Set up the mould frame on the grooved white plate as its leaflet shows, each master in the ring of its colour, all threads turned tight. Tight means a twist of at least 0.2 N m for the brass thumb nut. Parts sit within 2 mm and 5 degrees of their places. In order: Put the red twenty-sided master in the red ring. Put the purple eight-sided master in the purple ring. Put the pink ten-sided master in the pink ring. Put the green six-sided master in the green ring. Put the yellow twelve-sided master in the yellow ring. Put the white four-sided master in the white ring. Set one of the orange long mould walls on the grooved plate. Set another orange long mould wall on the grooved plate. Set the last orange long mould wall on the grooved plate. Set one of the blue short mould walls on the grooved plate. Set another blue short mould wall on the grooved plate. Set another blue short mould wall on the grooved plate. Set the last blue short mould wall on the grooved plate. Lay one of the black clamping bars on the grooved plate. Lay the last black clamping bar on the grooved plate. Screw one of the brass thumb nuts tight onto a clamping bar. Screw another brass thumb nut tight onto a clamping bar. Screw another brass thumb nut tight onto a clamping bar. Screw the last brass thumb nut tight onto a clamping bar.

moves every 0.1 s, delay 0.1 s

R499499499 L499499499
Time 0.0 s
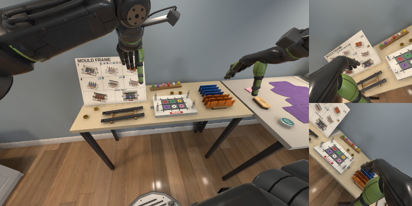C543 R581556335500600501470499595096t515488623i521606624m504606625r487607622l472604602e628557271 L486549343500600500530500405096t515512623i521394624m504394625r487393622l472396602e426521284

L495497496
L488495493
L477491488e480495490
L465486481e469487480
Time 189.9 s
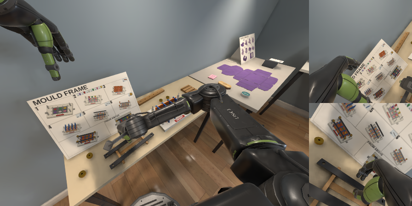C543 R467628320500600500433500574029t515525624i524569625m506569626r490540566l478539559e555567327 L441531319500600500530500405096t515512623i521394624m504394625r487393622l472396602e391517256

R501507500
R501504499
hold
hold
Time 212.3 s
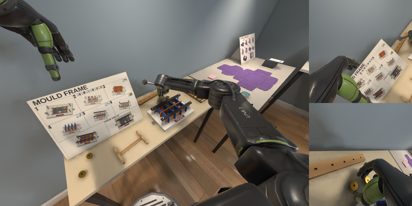C543 R513626403500600503520497598038t515520624i523573625m506574625r490540566l479539559e565564326 L441532319500600500530500405096t515512623i521394624m504394625r487393622l472396602e391517255

hold
hold
R501499499
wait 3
R501503499
R501508498
R501511498
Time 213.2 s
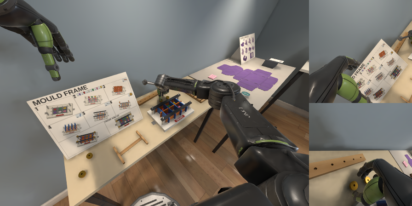C543 R513627403500600503520497598038t515520624i523573625m506574625r490540566l479539559e565564326 L441532319500600500530500405096t515512623i521394624m504394625r487393622l472396602e391517256

R500511499
R500510499e496503500
R500507499
hold
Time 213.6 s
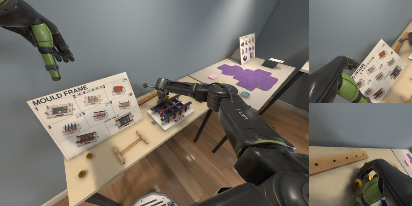C543 R513632402500600502520498598038t515520624i523573625m506574625r490540566l479539559e564566326 L441532319500600500530500405096t515512623i521394624m504394625r487393622l472396602e391517255

R500500499
hold
hold
Rt500504500i501496500m500495500
R500500499
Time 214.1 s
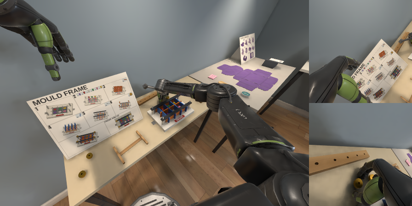C543 R513633403500600503520497598038t515520624i523573625m506573625r490540566l479539559e564566326 L441532319500600500530500405096t515512623i521394624m504394625r487393622l472396602e391517255

Rt500504500i500496500m500495499
Rt500503500i500496500m500495499
Rt500503500i500496500m500495500
Rt500503500i500496500
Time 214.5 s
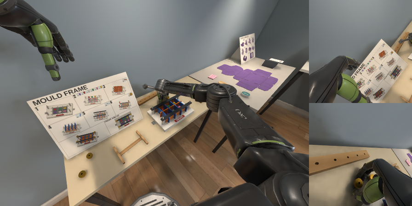C543 R513633403500600503520497598028t515524624i524568625m506566625r490540566l479539559e564567326 L441531319500600500530500405096t515512623i521394624m504394625r487393622l472396602e391517256

Rt500504500i500496500m500496500
Rt500504500i500496500m500495500
Rt500504500i500496500m500495500
Rt500501500i499500500m500499500
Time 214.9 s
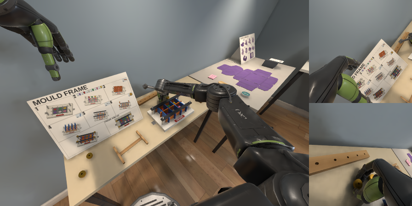C543 R513633403500600503520497598021t515527624i524563625m506562626r490540566l479539559e564567326 L441532319500600500530500405096t515512623i521394624m504394625r487393622l472396602e391517256

Rt500505499i499499500m500499499r500500499
R501499499t501510498i499497499m500497498r500500497l500500498
R501493499t501512497i500495499m500495498
R501485499i500495498r500500497l501500497
R503472499501497500500t501512497i499493498m500494498r500500497
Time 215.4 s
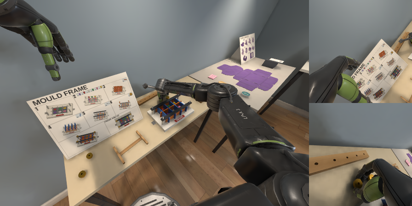C543 R514632402500600503520497598019t515528624i524563626m506562625r490540564l479539557e564566326 L441532319500600500530500405096t515512623i521394624m504394625r487393622l472396602e391517255

R508463498500494500500l501501498
R514465497499489500500r500500497l500500498
R519474496499485500500l500500498
R522482497499483500500r500501497l500500498e529489492
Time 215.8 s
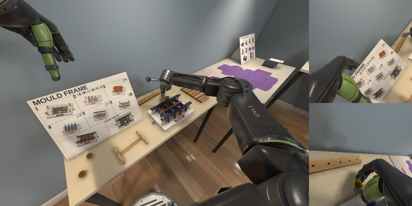C543 R518618402500600502508498600019t515528624i524563625m507561625r490540560l479540554e572560325 L441531319500600500530500405096t515512623i521394624m504394625r487393622l472396602e391517256

R522484497499482500500
R522486496499482500500r500501498l500501498
R522485496499483500500
R521486496499483500500r500501498
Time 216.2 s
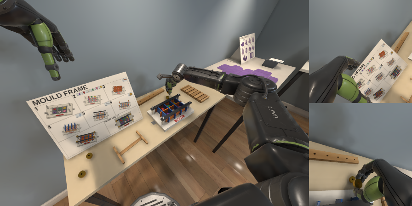C543 R528612401500600502481499598019t515528624i524563625m507561625r490541558l478540552e584556321 L441531319500600500530500405096t515512623i521394624m504394625r487393622l472396602e391517255

R521485497499482500500
R522486497499482500500r500501499l500501499
R521486496499482500500
R520493496499484500500
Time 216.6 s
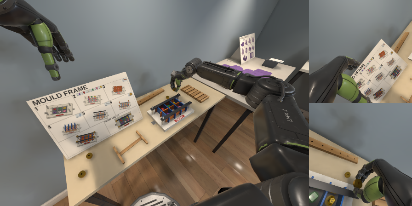C543 R537606399500600500456500590019t515528624i524563625m507561625r490542556l478541551e593556317 L441531319500600500530500405096t515512623i521394624m504394625r487393622l472396602e391517256

R518501497500486500500
R511509497500491500500
R503513498
R499509499500499500500
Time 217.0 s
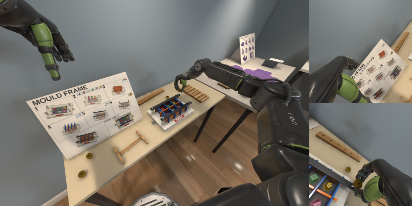C543 R543608399500600500441500581019t515528624i524563625m507561625r490542556l478542551e596558314 L441531319500600500530500405096t515512623i521394624m504394625r487393622l472396602e391517256

hold
hold
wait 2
R500499499
R501500501
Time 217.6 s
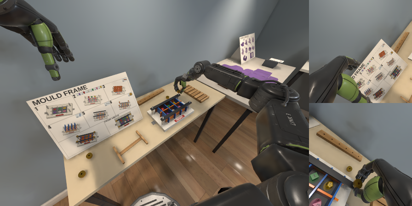C543 R543610399500600500440500580019t515528624i524563625m507561625r490542556l478542551e596559315 L441531319500600500530500405096t515512623i521394624m504394625r487393622l472396602e391517256

R500501501
hold
R500500498
R500500498
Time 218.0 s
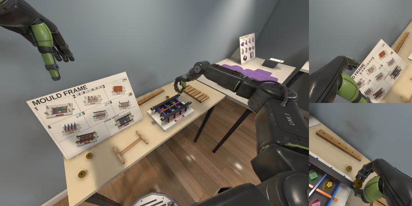C543 R544610399500600500441500580019t515528624i524563625m507561625r490542556l478542551e596559315 L441531319500600500530500405096t515512623i521394624m504394625r487393622l472396602e391517256

R500501499
R499502499
R499502499e498497502
Re498496502
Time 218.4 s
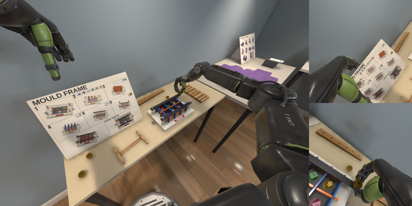C543 R544611399500600500441500580019t515528624i524563625m507561625r490542556l478542551e596560315 L441531319500600500530500405096t515512623i521394624m504394625r487393622l472396602e391517256

R500499499
hold
hold
hold
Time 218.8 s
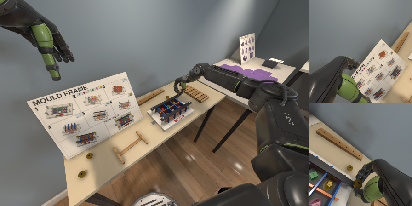C543 R544612399500600500441500580019t515528624i524563625m507561625r490542556l478542551e596559315 L441532319500600500530500405096t515512623i521394624m504394625r487393622l472396602e391517256

R499500498
R499502498
R500503499
R500503499500502500500
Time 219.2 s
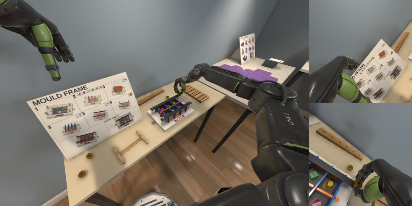C543 R544613399500600500441500580019t515528624i524563625m507561625r490542556l478542551e596559315 L441532319500600500530500405096t515512623i521394624m504394625r487393622l472396602e391517256

R500501499500515500500
R500499498500529499500
R500499498500535499500e498502501 Le500500500
R499499499500540500500e492510504
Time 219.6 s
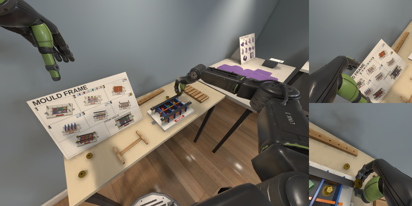C543 R544614399500600500466500594018t515529624i524563625m507562625r490542556l478542551e596558315 L441532319500600500530500405096t515512623i521394624m504394625r487393622l472396602e391517256

R499499499500546500500t501511497i500494498m499493497r499501499
R499499499501550499500
R499498499501551499500
R499498499500552499500
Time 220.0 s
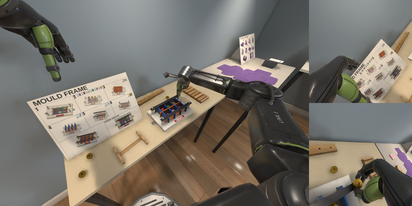C543 R544615399499600500535500594018t514528624i525562625m506561625r489543556l478542551e590561318 L441532319500600500530500405096t515512623i521394624m504394625r487393622l472396602e391517256

R499498499500549499500e452500518
R499498499500532499500
R499498499500512499500t504512497i499496499m500495498
hold
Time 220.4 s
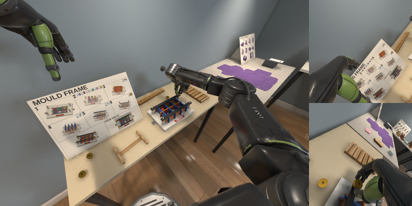C543 R544614399500600500580500560018t513528624i525562625m506561625r489543556l478542551e574561324 L441532319500600500530500405096t515512623i521394624m504394625r487393622l472396602e391517255

hold
R499497498500500501500t503510498i499497499m500496498
R498497498t501504499i500499499m500498499
Rt499499500i500501500m500501500
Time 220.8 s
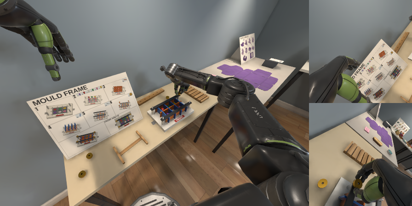C543 R544614399500600500581500559019t514528624i525563625m506561625r489543556l478542551e573561325 L441532319500600500530500405096t515512623i521394624m504394625r487393622l472396602e391517255

R499497500t499496500i500502500m500502500
R503497508t500495500i500504500m500504500
R508498515t501491500i500509500m500512500r500499502l500499501
R509498516t503493500i499508500m500510500r500498506l501498505
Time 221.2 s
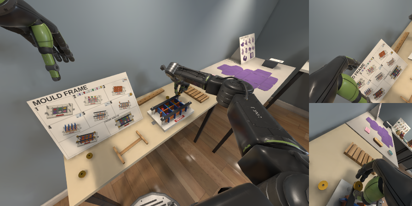C543 R544614402499600500580501560030t512520624i525566625m506565625r489543556l478542551e572561325 L441532319500600500530500405096t515512623i521394624m504394625r487393622l472396602e391517256

R509499512m500506500r500499505l501499504
R512499508t503504500r500499503l501499503
R514499503500500500500t502507499r501498504l501498503
R515499498t500509499
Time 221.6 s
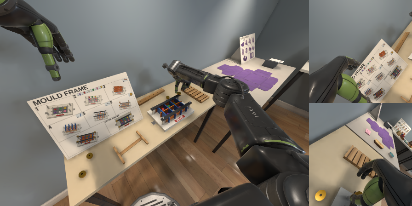C543 R548614407499600500580501560048t518510625i524573625m506573625r490541561l478540555e569561326 L441532319500600500530500405096t515512623i521394624m504394625r487393622l472396602e391517255

R514500493t497511499l501499502
R512500489t493510499r500500502l500500501
R509500486t491508500
R505500484t487505500r500501501l500501501
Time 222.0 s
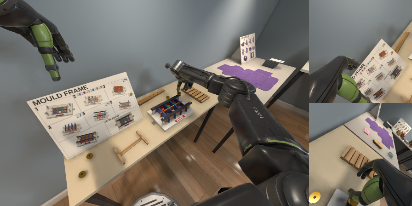C543 R552613404499600501581501559036t529522623i524573625m506573625r491539565l479538558e574561324 L441532319500600500530500405096t515512623i521394624m504394625r487393622l472396602e392517255

R499500483t484498501
R491500487t485493501l500501501
R486501492t488489501
R484501498t493488501l500500501
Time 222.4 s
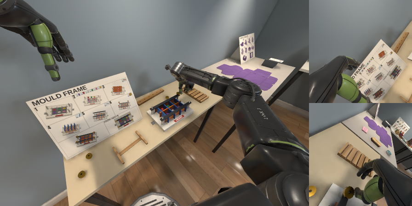C543 R550614400499600500581500559031t511527623i524573625m506573625r491540566l479539559e577561324 L441531319500600500530500405096t515512623i521394624m504394625r487393622l472396602e391517255

R487500504t498491501
R492499508t503494501
R497499509t505498501
R502499510t507501500
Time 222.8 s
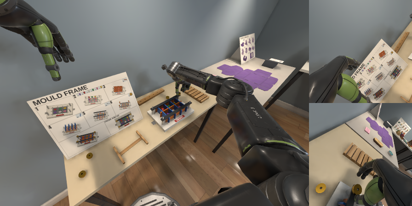C543 R546614403499600500580501560045t506514624i524573625m506573625r491540566l479539560e573562325 L441532319500600500530500405096t515512623i521394624m504394625r487393622l472396602e391517255

R506499510t508505500
R511499507t508508500e498496501
R514499504t506512500
R516499499t502514499
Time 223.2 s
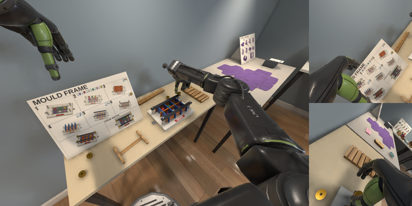C543 R548613406499600500580501560049t517509625i524573625m506573625r491540566l479539560e569560326 L441531319500600500530500405096t515512623i521394624m504394625r487393622l472396602e392517255

R515499494t498515499
R512499489t494512499
R510500486t492509499
R504500484t487502500
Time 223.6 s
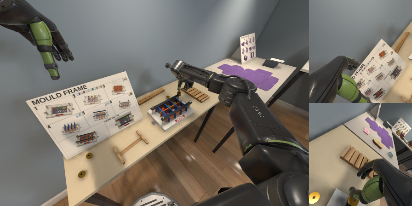C543 R552613404499600500581501559031t524527623i524573625m506573625r491540566l479539560e574560324 L441531319500600500530500405096t515512623i521394624m504394625r487393622l472396602e392517255

R496499485t489496500
R490499490t492494500
R487500495t496492501
R487499500t501493501
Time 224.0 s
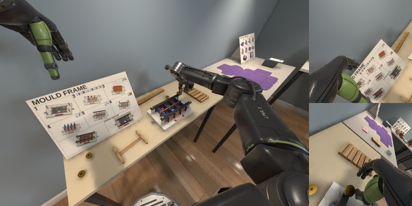C543 R550613400499600500580501559032t510527623i524573625m506573625r491540566l479539560e577560324 L441531319500600500530500405096t515512623i521394624m504394625r487393622l472396602e391517256

R488499504t505491502
R490499508t508492502
R494499511t511496501
R500499512t510501501
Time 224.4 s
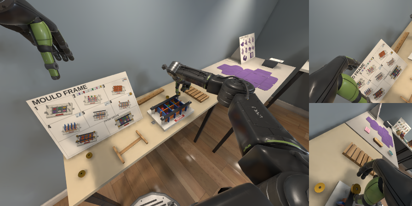C543 R546613402499600499580501560045t510513624i524573625m506573625r491540566l479539560e573560325 L441531319500600500530500405096t515512623i521394624m504394625r487393622l472396602e391517256

R506499511t508505500
R511498507t503505500
R513498502t500506499
R512498497t498505499
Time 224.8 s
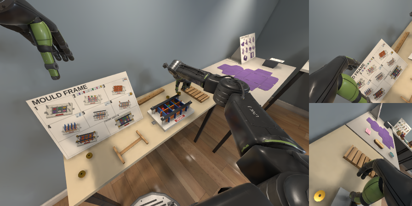C543 R549613406499600500580501560043t521516625i524573625m506573625r491540566l479539560e569561325 L441531319500600500530500405096t515512623i521394624m504394625r487393622l472396602e392517255

R512499494t495505499
R510499490t493504500
R507499486t489503500
R502499484t487498501
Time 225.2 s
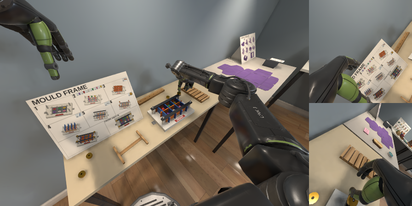C543 R553613404499600500581500559033t525525623i524573625m506573625r491540566l479539560e574561324 L441531319500600500530500405096t515512623i521394624m504394625r487393622l472396602e392517255

R495499485t488493501
R488500490t491491501
R486499495t495491500e493498502
R486499499t499493500e490496503
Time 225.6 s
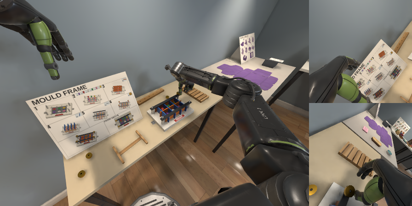C543 R550614400499600500580501559036t509522624i524573625m506573625r491540566l479539560e577561324 L441531319500600500530500405096t515512623i521394624m504394625r487393622l472396602e391517256

R487499502t503495500
R487499498t505498501
R489498493t505501501
R493499493t504504500
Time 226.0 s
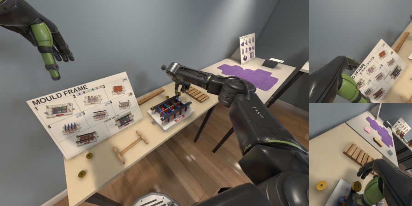C543 R545614400499600500580501560043t512515624i524573625m506573625r491540566l479539560e574560324 L441531319500600500530500405096t515512623i521394624m504394625r487393622l472396602e391517255

hold
Rt501503500
hold
R500499501
R504499509
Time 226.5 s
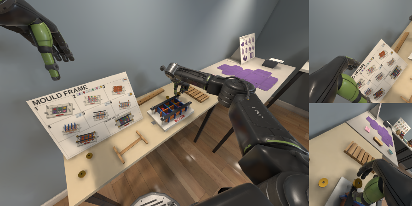C543 R544614399499600500580501559038t515520624i524573625m506573625r491540566l479539560e573561325 L441531319500600500530500405096t515512623i521394624m504394625r487393622l472396602e391517255

R508499516
R509499515
R509498511
R512498507t501507499
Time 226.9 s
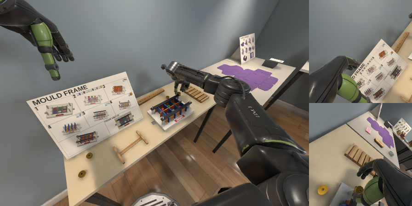C543 R546614404499600499580501560043t515515625i524573625m506573625r491540566l479539560e570561326 L441531319500600500530500405096t515512623i521394624m504394625r487393622l472396602e391517255

R514499504t499509499
R516499499t498510499
R515499493t495509499
R511499489t492506499
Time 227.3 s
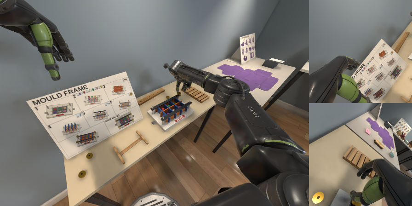C543 R550614407499600500580501560039t521519625i524573625m506573625r491540566l479539560e571561325 L441531319500600500530500405096t515512623i521394624m504394625r487393622l472396602e392517255

R505499486t491501499
R499499486t493497500
R494498488t496496500
R490499491t499495501
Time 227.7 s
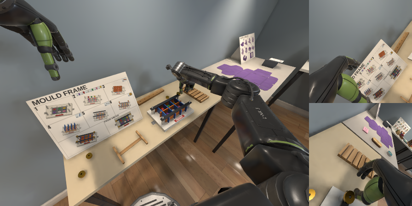C543 R552614402499600500580501559031t513527623i524573625m506573625r491540566l479539560e577561324 L441531319500600500530500405096t515512623i521394624m504394625r487393622l472396602e391517255

R488499495t501495501
R487499500500500501500t503494501
R487499504t505493501
R489499508t508494502
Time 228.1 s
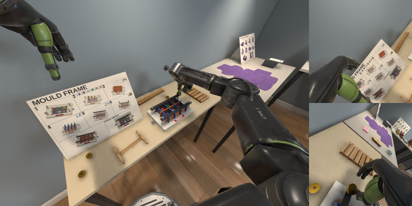C543 R549614400499600500581501559035t507524623i524573625m506573625r491540566l479539560e576561324 L441531319500600500530500405096t515512623i521394624m504394625r487393622l472396602e391517256

R493499511t511498501
R500499512t511503501
R506498511t509506500
R511498507t504506500
